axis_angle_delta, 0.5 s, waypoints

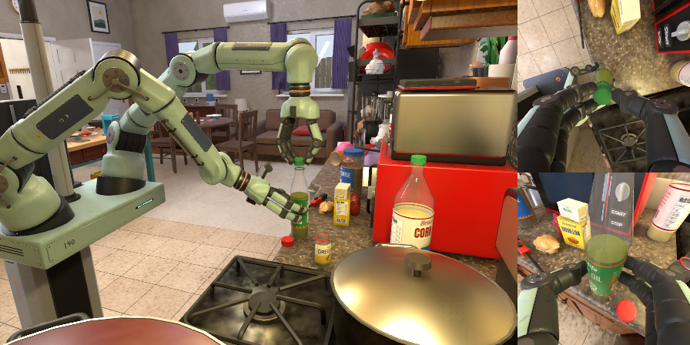R 732 182 95, 78 37 -50, 42 -91 0, 46, tips 0 -34 176, 15 34 178, -15 34 178. L 741 181 257, 0 0 -100, 97 -23 0, 22, tips 0 24 176, 15 -20 177, -15 -21 177. Camera 985 -756 497, -36 89 -28, 93 36 -3

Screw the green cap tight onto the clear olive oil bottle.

right position: 0.0 -0.1 0.1; rotation: 0.88 -0.28 -0.39 0.1; gripper: 3.1; thumb: 0.0 2.4 -0.8; index: 0.0 -2.0 -0.5; middle: 0.0 -2.0 -0.5
left position: 0.0 0.0 -0.2; gripper: 0.7; thumb: 0.0 -0.7 -0.2; index: 0.0 0.3 0.0; middle: 0.0 0.7 -0.2
